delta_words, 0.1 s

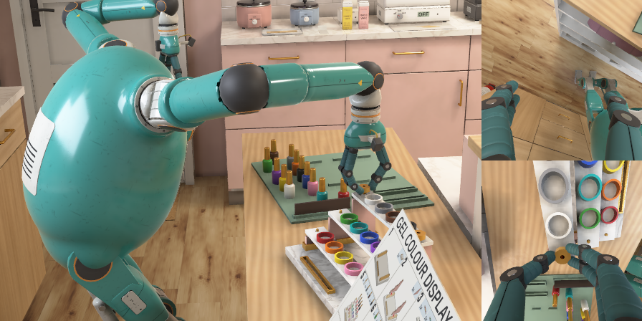R 242 599 1458, 1 100 1, -97 1 -22, 15, tips 0 -17 145, 12 14 146, -12 15 146. L -230 532 2169, 0 100 0, 42 0 -91, 126, tips 0 75 145, 12 -74 147, -12 -74 147. Base. Camera 750, -1 34 94, 100 4 0

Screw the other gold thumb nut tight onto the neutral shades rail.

R down 2 near 1 cw 24 close 15t500512496i500494498m500488496 L right 0 B500500500
